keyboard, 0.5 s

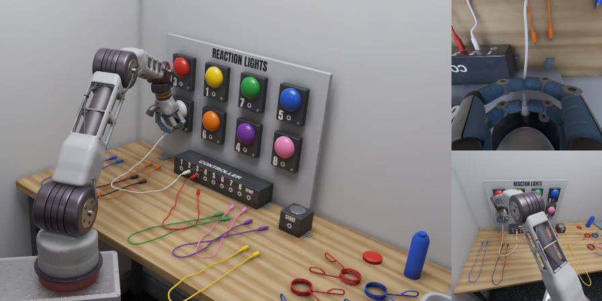R -152 736 1905, 20 95 24, -77 0 64, 0, tips 18 -8 131, 18 3 132, -18 8 131, -18 -14 131. Base. Camera 893, 3 39 92, 100 -8 0

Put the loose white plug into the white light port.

> a8 f2 s10 middle 0 -1 -1 B 0 0 -0.1
